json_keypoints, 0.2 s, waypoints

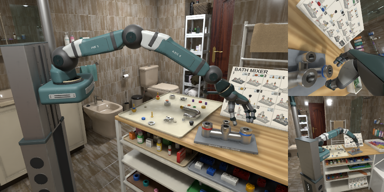R 814 -216 989, 9 -39 -92, 98 21 1, 58, tips 15 10 124, 24 83 125, 6 84 125. Base. Camera 357 -923 1359, 6 95 -31, 100 -8 -4
{"arm": {"points": [802.6, -169.9, 1098.7, 775.2, -224.7, 988.2, 851.8, -208.3, 988.9], "thumb": [14.9, 10.2, 124.3], "index": [23.7, 83.4, 125.5], "middle": [6.3, 83.7, 125.3]}, "base": [0.0, 0.0, 0.000]}

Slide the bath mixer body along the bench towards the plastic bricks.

{"arm": {"points": [812.6, -171.5, 1094.2, 789.1, -233.3, 986.6, 865.2, -212.7, 987.0], "thumb": [14.0, 10.5, 124.7], "middle": [6.2, 83.8, 124.9]}, "base": [0.1, 0.0, -0.001]}
